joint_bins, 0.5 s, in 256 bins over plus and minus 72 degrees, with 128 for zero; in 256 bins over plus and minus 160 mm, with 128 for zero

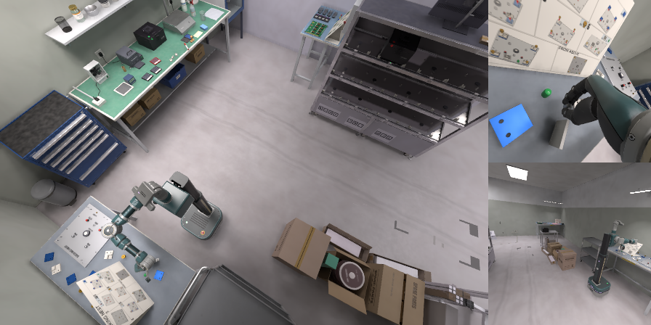R joints 87 11 -103 96 57 -101 131, 528 32 926, 0 0 -100, 71 -71 0, 7, tips 15 34 124, 23 53 125, 6 58 126, -10 41 57, -22 40 52. Torso joints 721. Base. Camera 93 603 2585, -36 -21 -91, -51 86 1

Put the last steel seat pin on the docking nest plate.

135 162 125 151 124 135 118 0 128 130 127 128 127 127 128 127 128 128 129 127 128 129 127 131 128 128 128
